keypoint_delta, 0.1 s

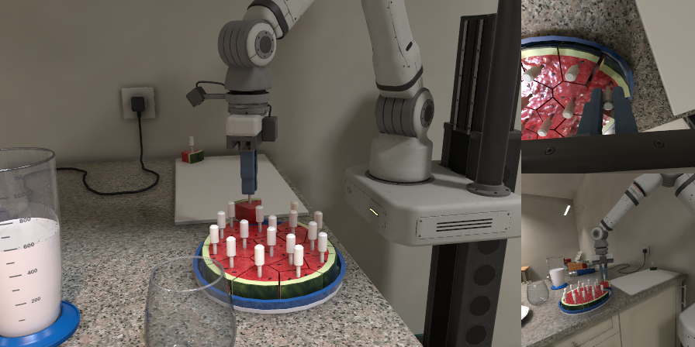R -21 230 727, 0 100 0, 17 0 98, 11. Camera 323, 0 28 96, 100 1 0

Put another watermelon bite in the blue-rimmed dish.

R500516498501501506499501497
